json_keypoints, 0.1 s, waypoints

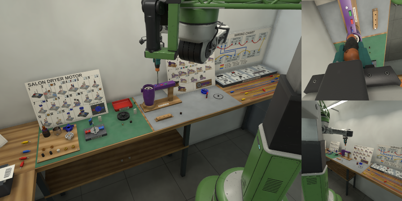R 582 -329 332, 0 0 -100, -61 79 0, 33. Base. Camera 268 768 793, 26 -79 -55, -96 -29 -3
{"arm": {"points": [582.0, -329.0, 451.6, 598.0, -350.0, 331.6, 565.7, -308.1, 331.6]}, "base": [0.0, 0.0, 0.000]}

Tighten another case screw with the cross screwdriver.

{"arm": {"points": [581.1, -329.3, 449.4, 594.5, -347.0, 329.5, 567.7, -312.2, 329.4]}, "base": [-0.3, -0.3, 0.000]}
